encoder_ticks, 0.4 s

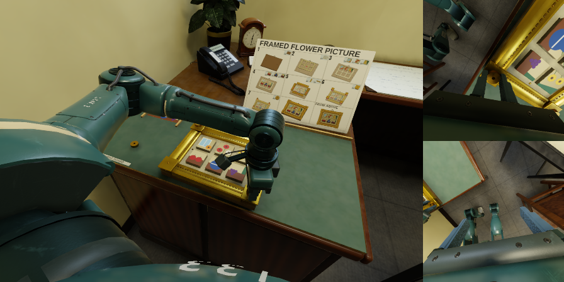R joints 116 50 -92 116 -67 98 -112, 373 -185 1047, 0 0 -100, 0 -100 0, 110. L joints 77 43 -91 114 77 -84 -163, 398 147 816, 0 0 -100, 82 57 0, 26. Torso joints 339. Base. Head 37 43. Camera 95 50 1273, 58 44 -68, 61 -80 0
3363,2613,996,3373,1281,3161,773,110,2921,2532,1007,3340,2920,1088,191,26,339,0,0,2048,2472,2537

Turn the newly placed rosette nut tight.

3363,2613,996,3373,1280,3161,773,110,2920,2531,1008,3336,2925,1090,174,36,339,0,0,2048,2470,2537
